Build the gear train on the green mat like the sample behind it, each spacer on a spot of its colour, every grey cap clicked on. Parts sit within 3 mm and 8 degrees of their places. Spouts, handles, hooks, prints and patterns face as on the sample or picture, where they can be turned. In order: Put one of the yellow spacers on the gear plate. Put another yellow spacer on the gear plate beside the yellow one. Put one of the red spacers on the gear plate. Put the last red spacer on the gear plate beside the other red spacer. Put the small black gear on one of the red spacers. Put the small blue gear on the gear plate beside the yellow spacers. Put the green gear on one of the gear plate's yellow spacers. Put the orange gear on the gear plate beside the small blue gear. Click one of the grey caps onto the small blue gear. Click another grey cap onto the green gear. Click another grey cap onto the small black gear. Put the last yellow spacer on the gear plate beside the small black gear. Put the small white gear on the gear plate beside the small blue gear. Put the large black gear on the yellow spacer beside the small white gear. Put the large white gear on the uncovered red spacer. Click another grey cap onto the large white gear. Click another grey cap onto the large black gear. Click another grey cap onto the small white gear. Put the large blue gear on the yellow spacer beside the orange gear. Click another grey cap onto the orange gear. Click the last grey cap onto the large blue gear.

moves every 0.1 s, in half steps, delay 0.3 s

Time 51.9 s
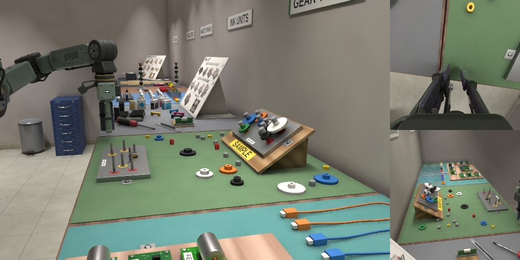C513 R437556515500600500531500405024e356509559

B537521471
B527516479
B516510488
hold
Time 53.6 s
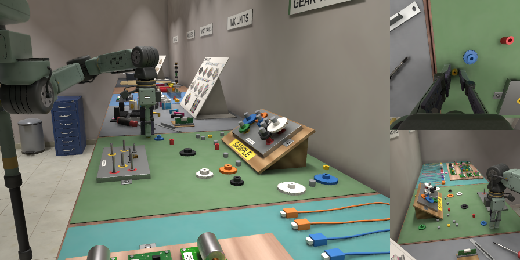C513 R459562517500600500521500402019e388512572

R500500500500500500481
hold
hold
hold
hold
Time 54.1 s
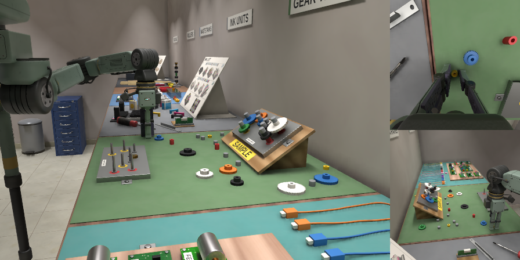C513 R459563517500600500521500402016e388512572

hold
hold
hold
R498482493
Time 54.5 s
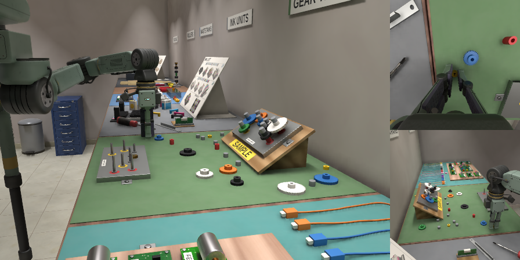C513 R459563517500600500521500402011e388512572

R496464482
R491456453
R486460423
R482464405
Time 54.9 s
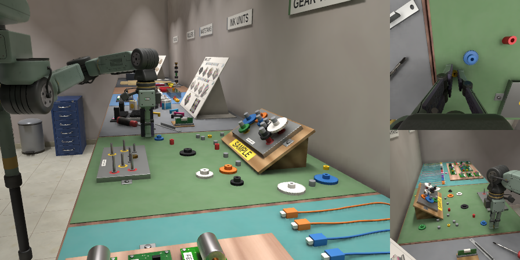C513 R459561516500600500521500402010e389510572

R480468401
R480470399
R481472400e565450465
R481474400e566448457
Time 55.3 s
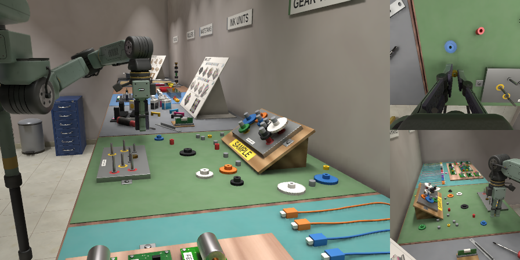C513 R455551498500600500521500402010e400502568

R481476404e573468458
R484490419e575498465
R490506441e560510475
R495516471
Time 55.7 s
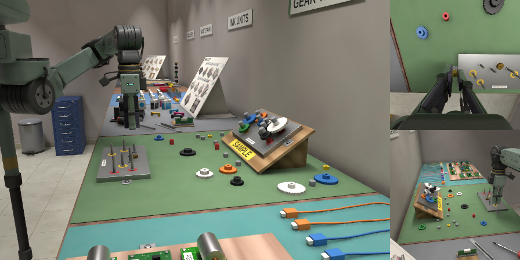C513 R452547480500600501521501402010e414492560

R497514490
R498510499
hold
hold
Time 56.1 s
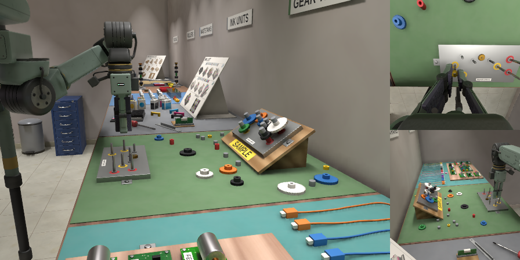C513 R449547470500600500521500402010e422494556

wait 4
R502514501
R502530501
R502540501
R500542500
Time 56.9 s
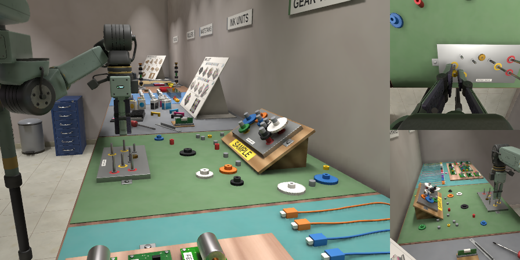C513 R449549470500600500521500402010e422494556

R502538501
R502530501
R500516500
hold
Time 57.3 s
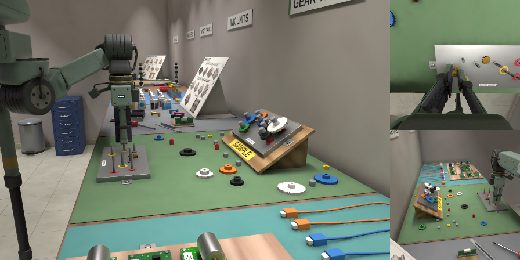C513 R449557470500600500521500402010e423498557

hold
R500502500500502500510
R500502500500502500508
hold
